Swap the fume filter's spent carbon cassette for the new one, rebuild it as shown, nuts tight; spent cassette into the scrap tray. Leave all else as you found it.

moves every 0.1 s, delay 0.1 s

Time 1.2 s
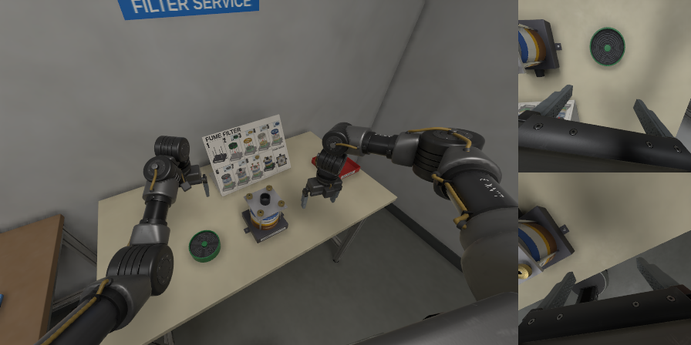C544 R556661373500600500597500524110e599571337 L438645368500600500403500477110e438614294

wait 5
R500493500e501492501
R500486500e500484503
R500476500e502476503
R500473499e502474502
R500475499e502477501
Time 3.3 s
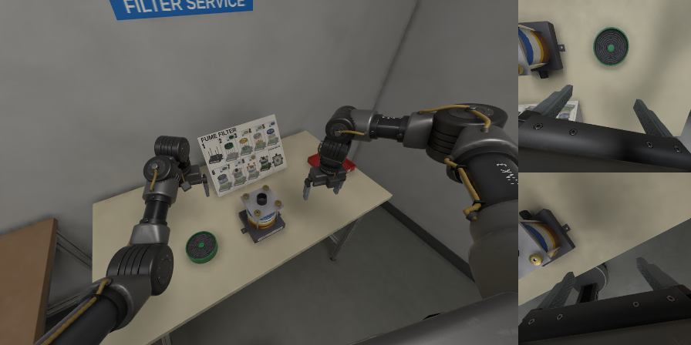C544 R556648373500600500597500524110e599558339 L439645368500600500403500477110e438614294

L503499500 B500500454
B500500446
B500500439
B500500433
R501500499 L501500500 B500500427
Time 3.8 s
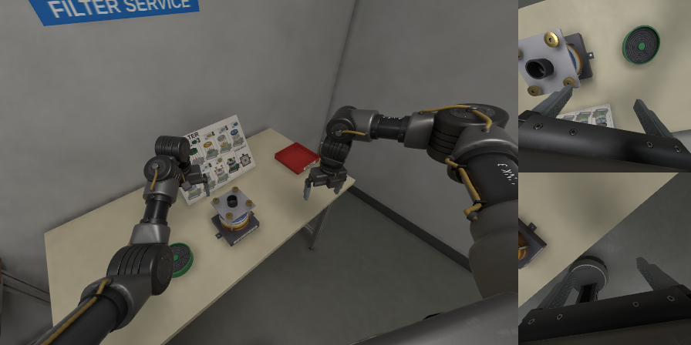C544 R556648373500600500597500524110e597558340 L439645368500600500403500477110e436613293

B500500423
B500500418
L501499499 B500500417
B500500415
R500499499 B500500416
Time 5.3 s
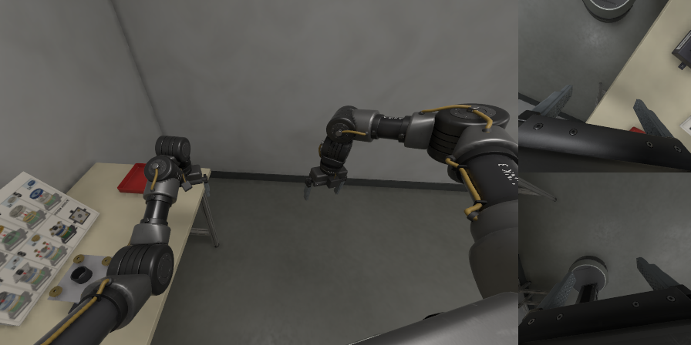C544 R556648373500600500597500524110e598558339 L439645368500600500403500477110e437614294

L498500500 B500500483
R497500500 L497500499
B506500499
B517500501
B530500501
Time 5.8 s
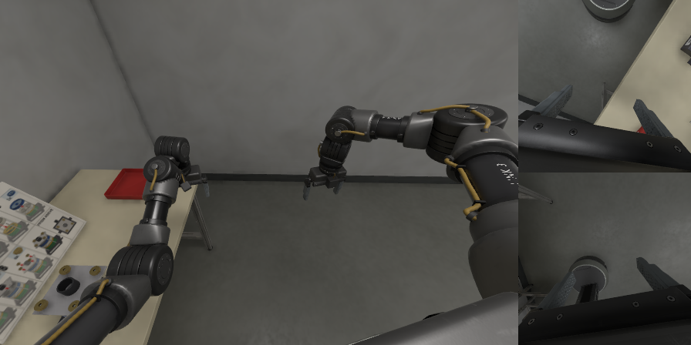C544 R556648374500600500597500524110e600558338 L438645369500600500403500477110e438614295

B540500500
B549500500
B557500500
B561500500
B562500500
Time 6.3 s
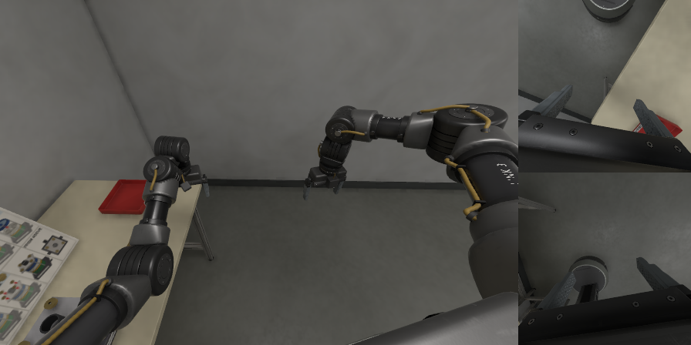C544 R556648373500600500597500524110e600558334 L438645368500600500403500477110e438614291

B562500500
B558500500
B552500500
B543500500
B533500500
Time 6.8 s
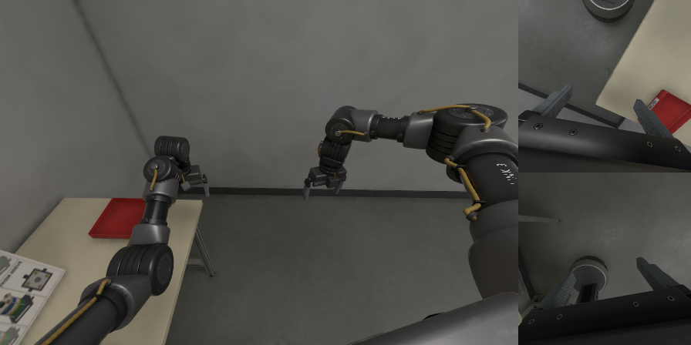C544 R556648373500600500597500524110e600558334 L438646368500600500403500477110e439614291

B521500500
B509500500
B501500503
B500500509
B500500517
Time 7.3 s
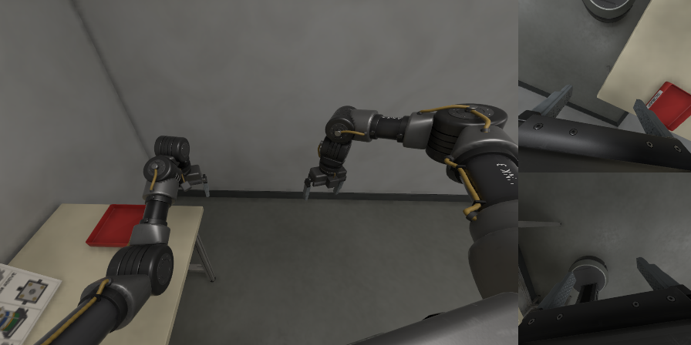C544 R556648373500600500597500524110e600558337 L438645368500600500403500477110e438614294

B500500524
R497501503 L497502502 B500500531
B500500537
B499500543
B499500549
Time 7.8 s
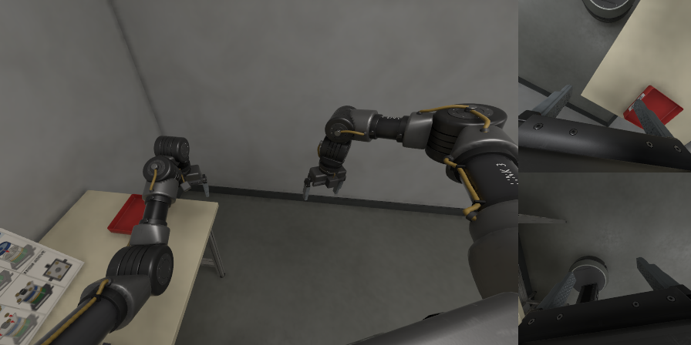C544 R556648373500600500597500524110e601558336 L438645368500600500403500477110e439614294

B500500556
R499500500 L499500500 B500500561
L498501501 B500500566
R498500501 B500500570
B500500574
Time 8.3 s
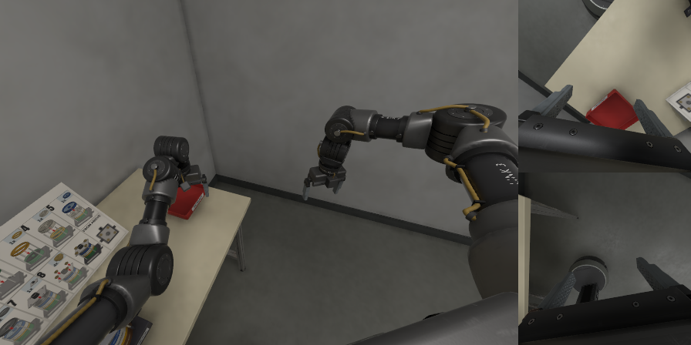C544 R556648373500600500597500524110e602558335 L438645368500600500403500477110e440614295

L499499498 B500500578
B500500580
B500500583
R499500500 B500500585
B500500587
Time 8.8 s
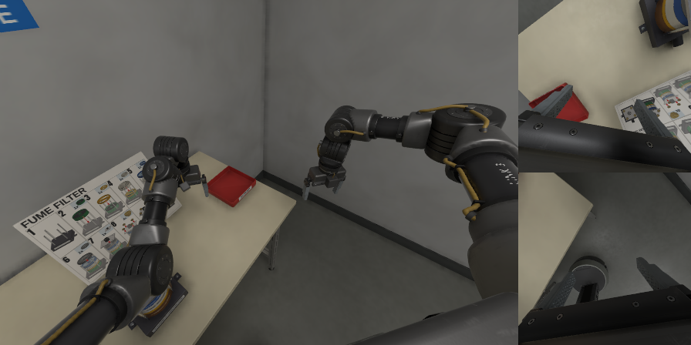C544 R555648374500600500597500524110e603558335 L438645368500600500403500477110e440614296

B500500588
B500500588
B500500587
B500500586
B500500585
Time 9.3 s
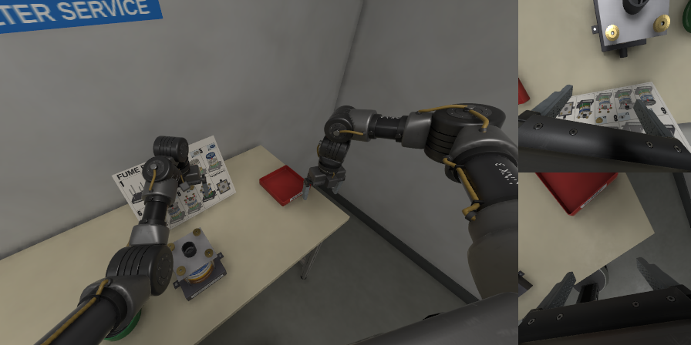C544 R555648374500600500597500524110e603558335 L438645368500600500403500477110e440614296

B500500584
B500500580
B500500577
B500500573
B500500568
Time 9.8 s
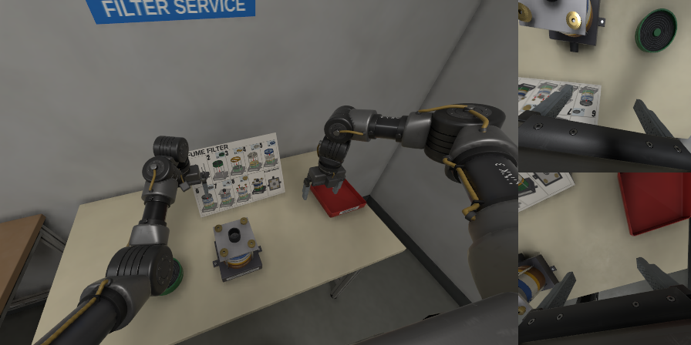C544 R555648374500600500597500524110e602558335 L438645368500600500403500477110e440614296

B500500564
B500500559
R501500499 L501500500 B500500555
B500500548
R501499499 B500500542
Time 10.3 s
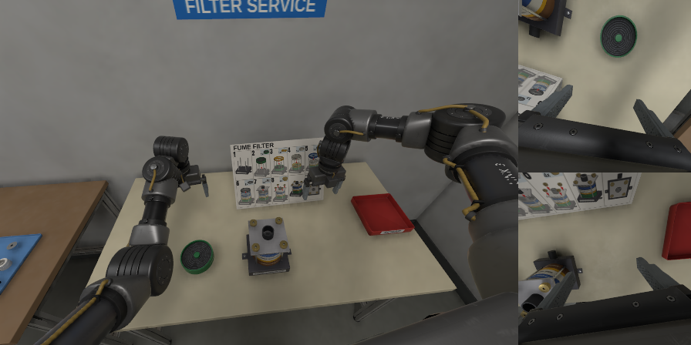C544 R555648374500600500597500524110e601558336 L438645368500600500403500477110e439614295

L501499500 B500500535
B500500529
R502500500 B500500522
L501500500 B500500515
R502500499 L502500500 B500500508
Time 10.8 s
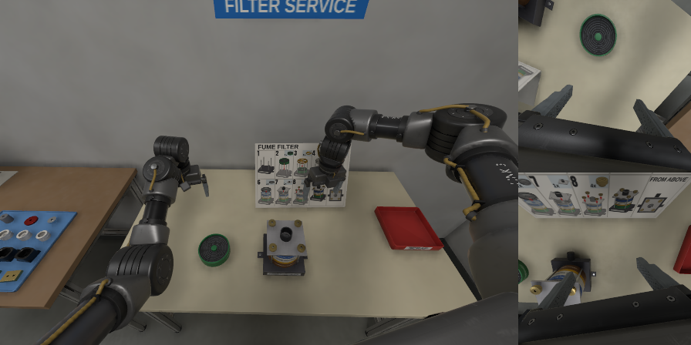C544 R556648374500600500597500524110e600558337 L438645368500600500403500477110e438614295

hold
hold
hold
hold
R499500500
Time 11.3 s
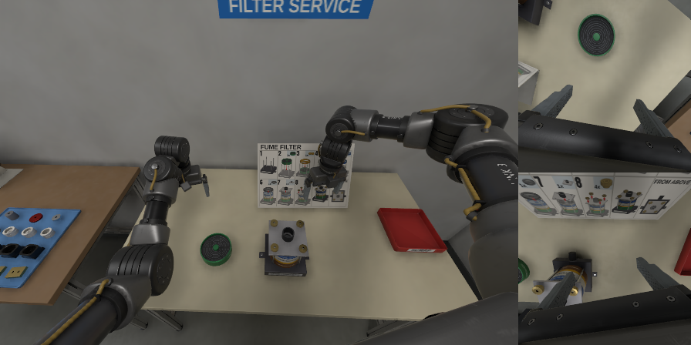C544 R556648373500600500597500524110e600558338 L438645368500600500403500477110e438614294

hold
hold
hold
hold
L499499502501500501500
L497496506504501502500
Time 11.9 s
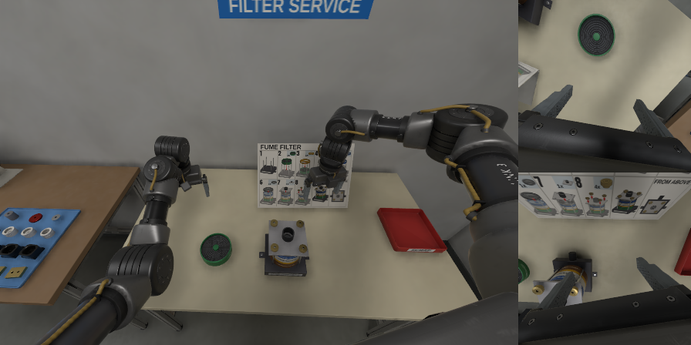C544 R556648373500600500597500524110e600558338 L438645368500600500403500477110e438614294

L495491513508503505500
L493485519512505508500
L492478526516507511500
L494472532520510513500
L497465536523513515500
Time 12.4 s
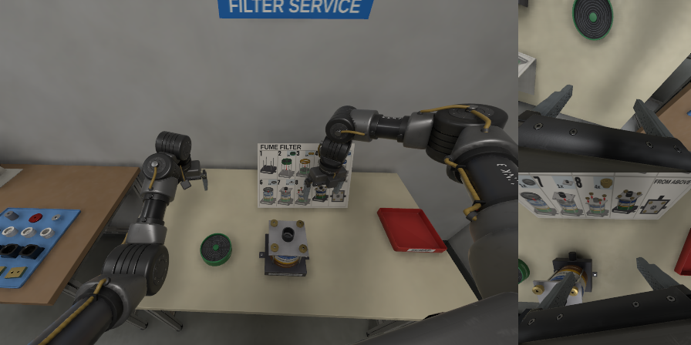C544 R556648373500600500597500524110e600558338 L436640375490598515402493482110e435613295

L503460537525517516500
L510456537526521517500
L518453535527525518500
L525452530526530520500e465485505
L528455524524534523500e459477507
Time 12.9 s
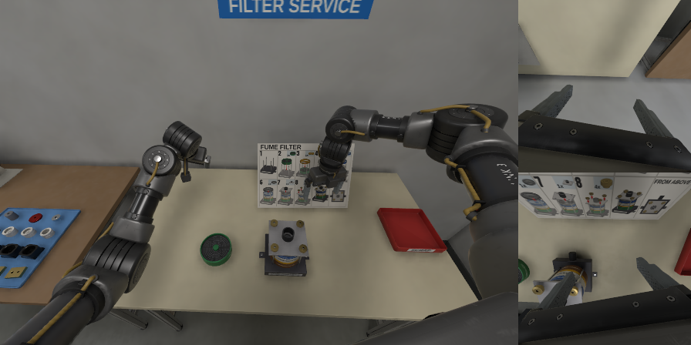C544 R556648373500600500597500524110e600558338 L439620393477578558405469504110e424610297

L526462518520537525500e453470507
L519472511514538528500e449463506
L506484503508538530500e446455503
L490498495502536532500e443448499
L470512486495533531500e442444493
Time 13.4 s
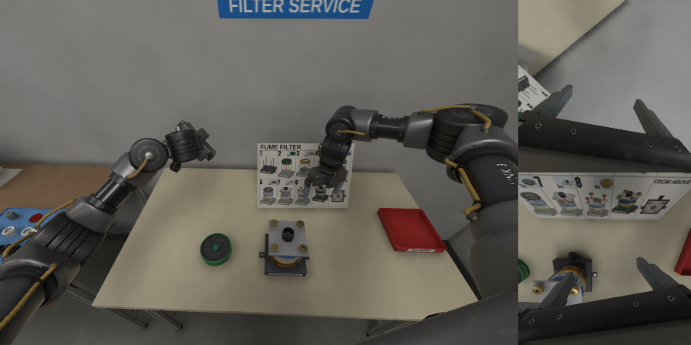C544 R556648373500600500597500524110e600558338 L449604401495549587442428538110e402594300

L451523476488529530500e442441487
L433531465482524528500e447443481
L417535454478518525500e449443474
L407534443474513520500e455447469
L402531433471508516500e458451466
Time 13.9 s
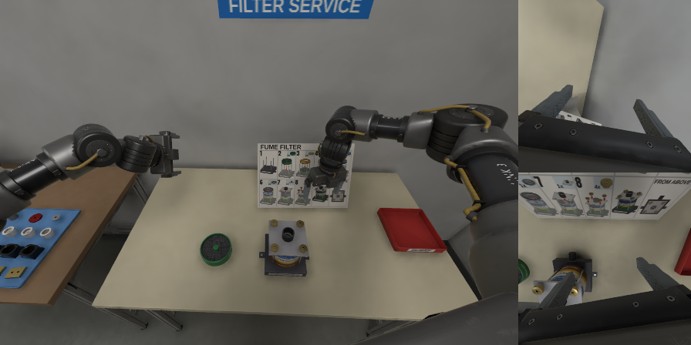C544 R556648373500600500597500524110e600558338 L425615388505566575504425566110e375567293

L404526424470504511500e463458461
L410521418471500507500e468464462
L419516415472496504500e473469462
L432511416474494501500e477475463
L444508420477493499500e481479465
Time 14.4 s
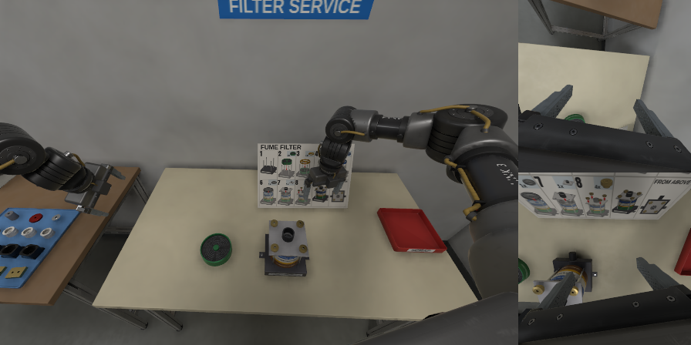C544 R556648373500600500597500524110e600558338 L381628352496593537518464592110e357548274

L458504429480494497500e484483468
L468503438483494496500e488486473
L477501449486494496500e491492479
L485500462490495497500e494495485
L492500476493497498500e496497490
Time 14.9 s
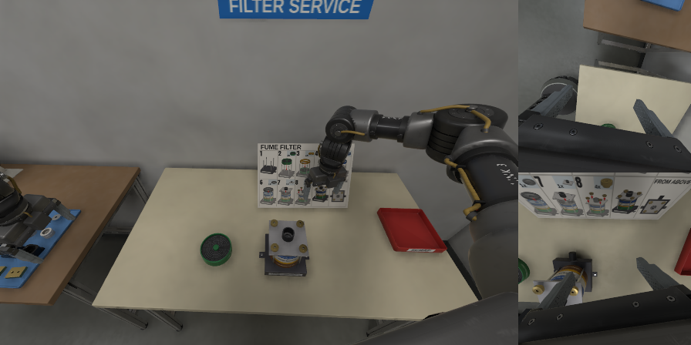C544 R556648373500600500597500524110e600558338 L361631319498600506507494600110e350541259

L496500489
L499500497
hold
hold
hold
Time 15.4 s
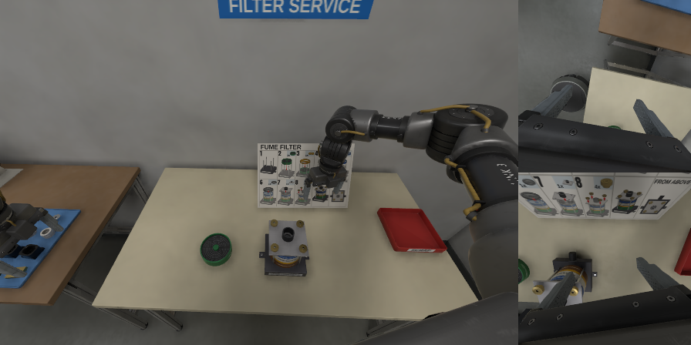C544 R556648373500600500597500524110e600558338 L359631312500600500505500600110e348540256

hold
R500499500 L500501500
Re501502500 L500504500e500504500
Re501503500 L500508500e500508499
Re502505499 L500512500e500512499
Re502506499 L500514500e500514500
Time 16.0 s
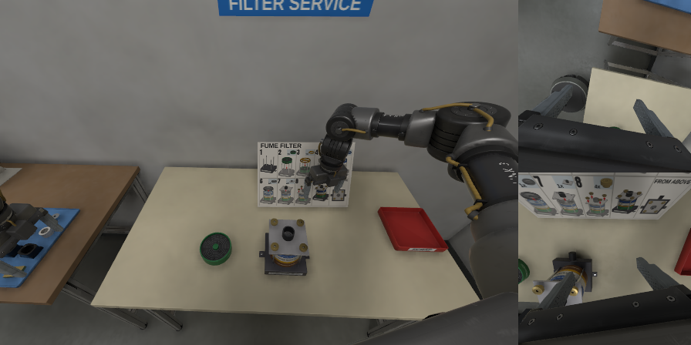C544 R556645373500600500597500524110e600556338 L358630312500600500505500600110e348539257

R500499500e502507499 L500516500e500517500
Re502508499 L500518500e500519500
Re502509499 L500521500e500521499
Re501510499 L500522500e500522500
Re501510499 L501523500e500523500
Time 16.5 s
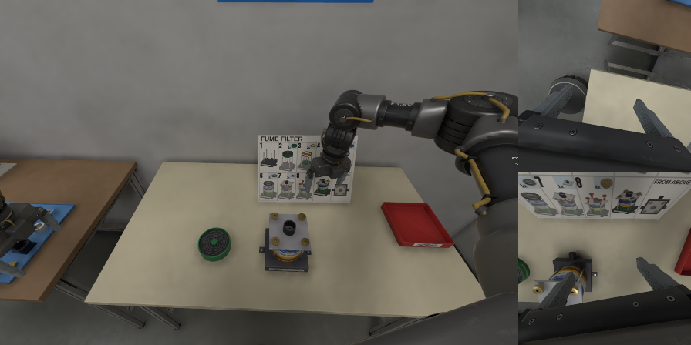C544 R556636373500600500597500524110e601551337 L358630312500600500505500600110e349538257

Re501510499 L500523500e499524499
Re501510499 L500523500e500523500
Re500509499 L500522500e500523499
Re500506498 L500521499e500522500
Re499504498 L500519499e500520499
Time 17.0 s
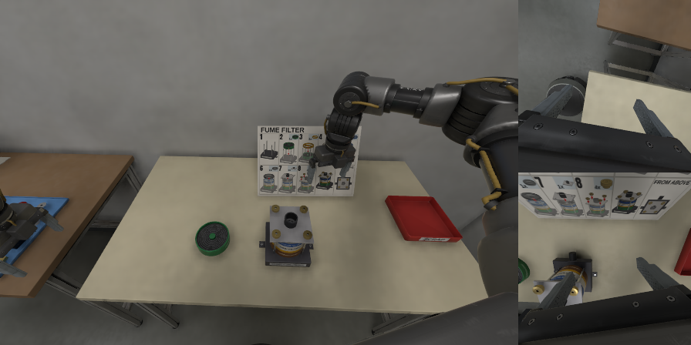C544 R556625373500600500597500524110e602544336 L359630313500600500505500600110e349539257

Re499502498 L500517500e500517500
Re499502499 L500515500e500515500
R500500500e499501499 L500512500e500512500
L500510499e500509500
L500506500e500506500
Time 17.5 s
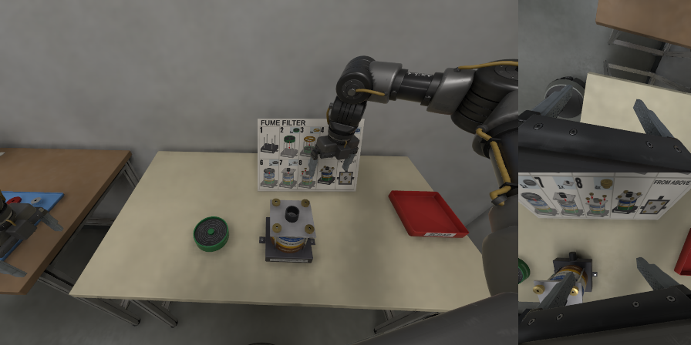C544 R556617373500600500597500524110e601538336 L358630312500600500505500600110e349539257

hold
R500501499
hold
hold
hold
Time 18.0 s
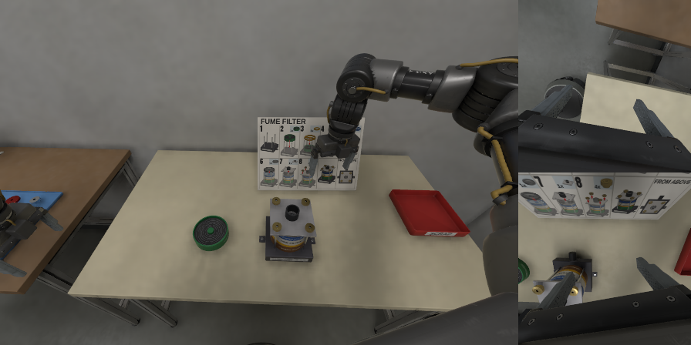C544 R556617373500600500597500524110e601538336 L358630313500600500505500600110e349540257

R491500496500500500460e495494501
R481500491500499500460e490488502
R467500485500498500460e479482505 L500500499
R457499481500498500460e470476506
R450499477500498500460e463474506
R447500476500498500469e461481507
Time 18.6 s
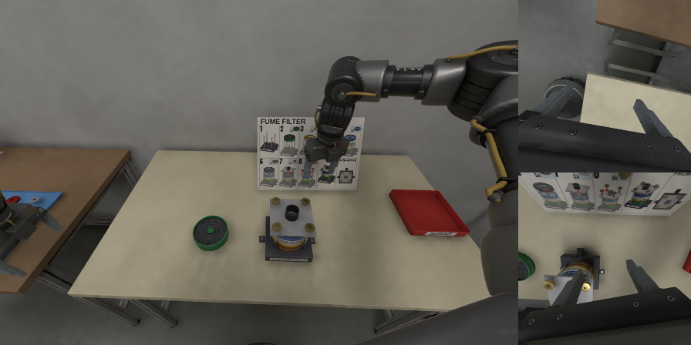C544 R545617368500600500597500525069e594532337 L358630312500600500505500600110e348540257

R448501475500498500500e461491508
R449501477500497501500e461497508
R456502480500497501500
R464504483
R475507488
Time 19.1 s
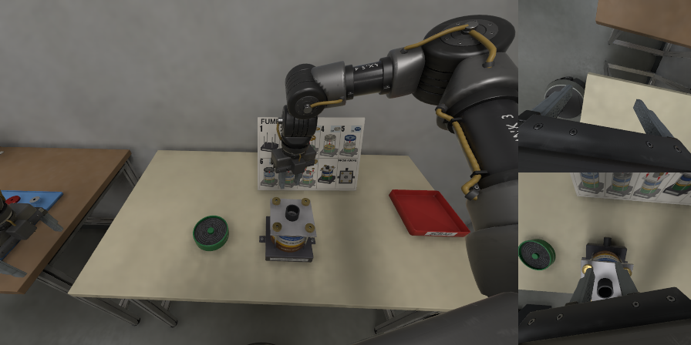C544 R520617357500600501596500529038e575526341 L359630312500600500505500600110e349540257

R484509492499501500500
R493509497 L501500500
R498507499
R500505500
R500504500
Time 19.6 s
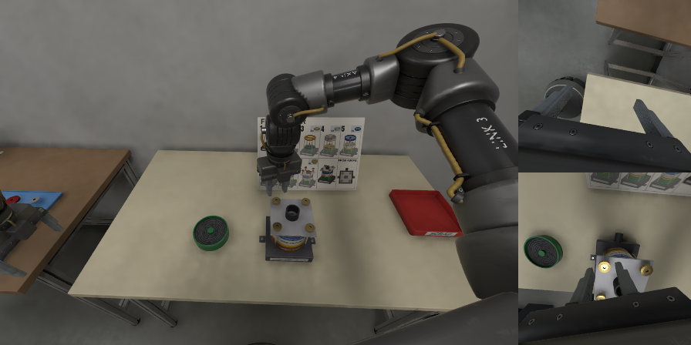C544 R513621354500600500596500529038e568529342 L359630312500600500505500600110e349540257

hold
hold
hold
R501507495500495500500 L500500500
R501515491501491500500
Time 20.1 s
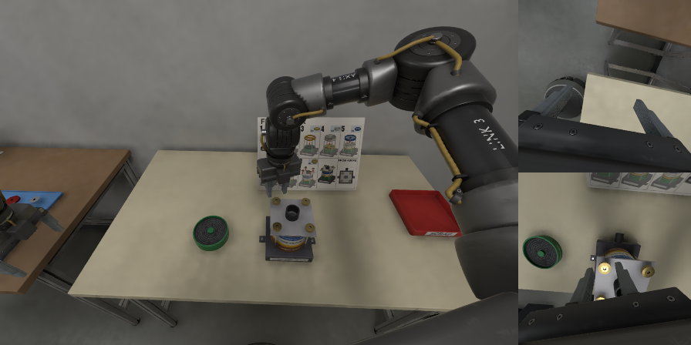C544 R513622354500600500596500529038e568530342 L359630312500600500505500600110e349540257

R501522492500492500500
R500522496500496500500
R500515500
hold
hold
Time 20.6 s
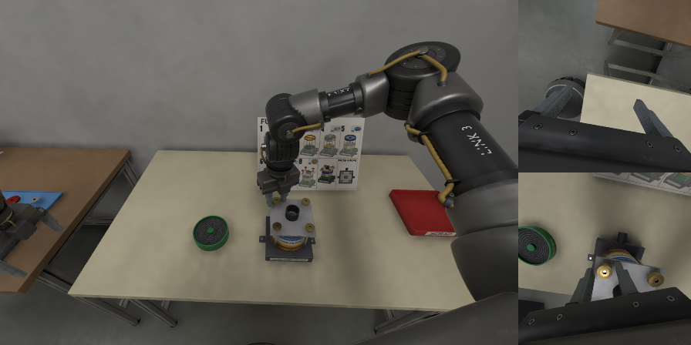C544 R513630351500600500593500538038e568536344 L359631312500600500505500600110e349540257

R500500499500500500475
hold
R500500500
hold
hold
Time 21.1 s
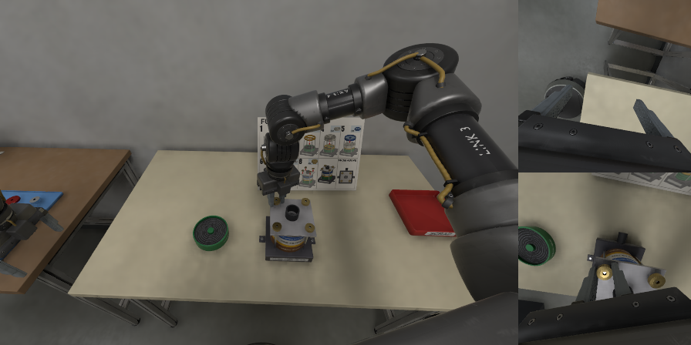C544 R513631351500600500593500537025e568536344 L359630312500600500505500600110e349540257

hold
R500499500500476500500e499494499
R500499500500451501500
R500499500500436501500e496487497
R500499500500435500500
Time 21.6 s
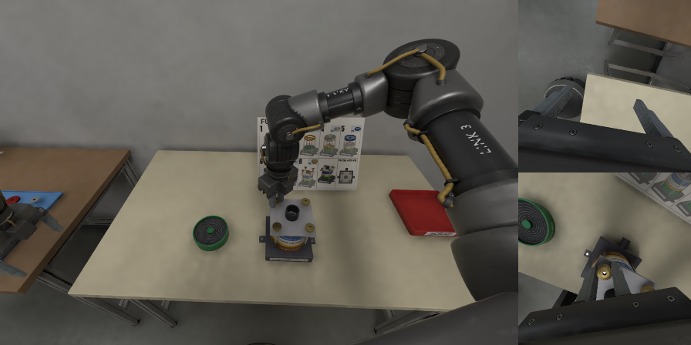C544 R513631351500600500570500571025e567534344 L359631312500600500505500600110e349540257

R500499500500435500500
R500499500500435500500e494488497
R499499500500435500500
R499499500500435500500
R500499500500435500500
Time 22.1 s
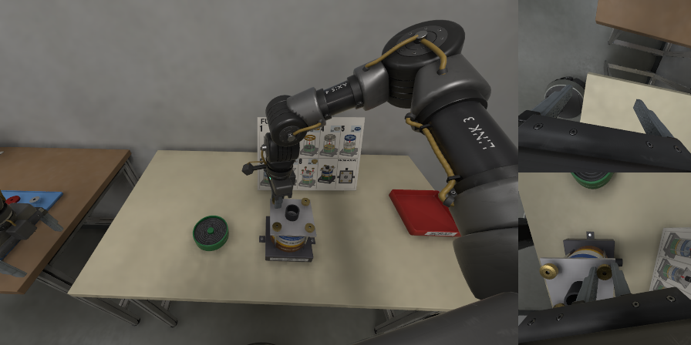C544 R513630351500600500469500595025e564528342 L358630312500600500505500600110e348540257

R500498500500434500500
R500498500500434500500e499496499
R500498500500435500500
R500498500500435500500e500499500
R500498499500434500500
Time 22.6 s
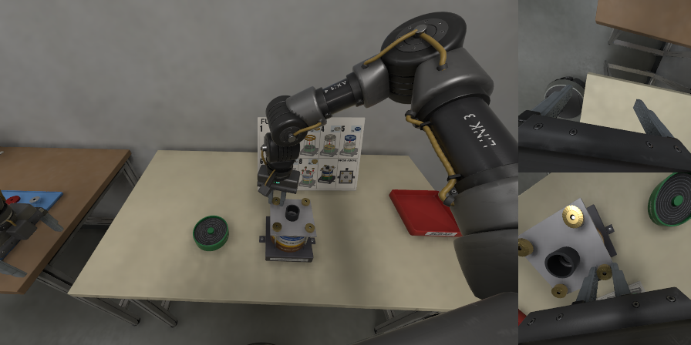C544 R513630351500600500401500515025e563526341 L359630312500600500505500600110e348540256

R500498499500434500500e500498499
R500498499500435500500e502501500
R500498500500435500500
R500498500500435500500
R500498500500434500500e501499500
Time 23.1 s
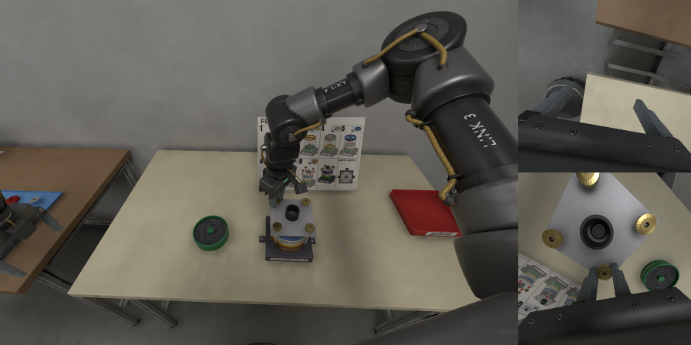C544 R513630351500600500441500419025e563526341 L359630312500600500505500600110e348540256

R500497500500434500500
R500497500500434500500e504502501
R500497500500434500500
R500497500500435500500
R500497500500435500500e503500500
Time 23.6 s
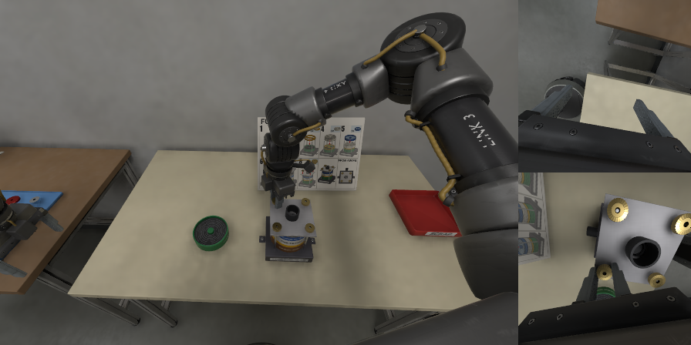C544 R513630351500600500546500411025e563526341 L358631312500600500505500600110e348540256

R500497500500434500500
R500497500500438500500
R500497500500459500500
R500497500500482500500
hold
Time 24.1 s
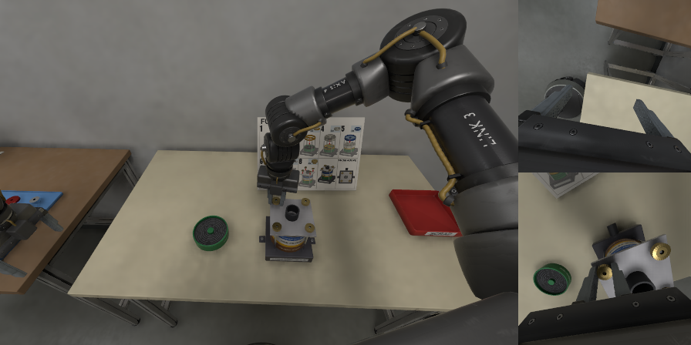C544 R513630351500600500598500481025e563525341 L359630312500600500505500600110e348540257

hold
hold
R500497500500500500510
R500497500500500500508
hold
hold
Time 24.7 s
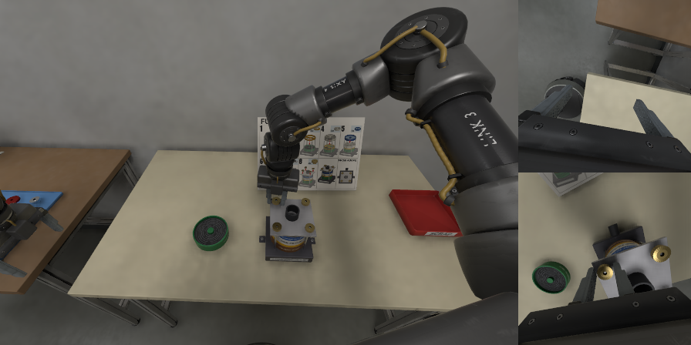C544 R513630351500600500599500483035e563525341 L359630312500600500505500600110e349540257

R501501500500514500500
R501501500500537500500
R501501500500556500500
R500500500500565500500e506510503
R500500500500566500500
